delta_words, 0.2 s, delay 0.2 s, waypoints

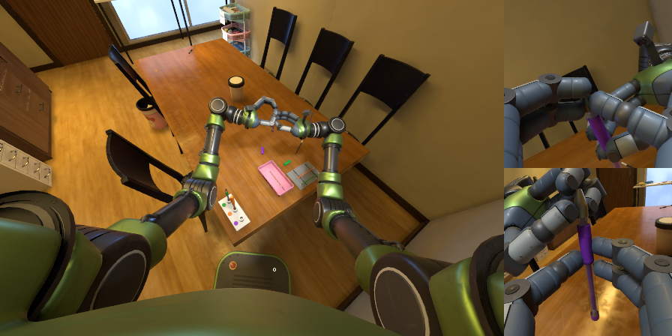R 102 485 564, -85 -1 53, 53 4 85, 5, tips 0 -12 145, 12 10 146, -12 10 146. L 102 435 567, 95 -19 26, 32 48 -81, 0, tips 0 10 129, 12 -6 130, -12 -9 131. Base. Camera 741, 0 84 54, 100 0 0

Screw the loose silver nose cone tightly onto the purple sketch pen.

R right 0 tipaway 0 close 5t500516493i500488495m500489495 L left 1 down 3 close 1t500499499i500500501m500503498 B500500500
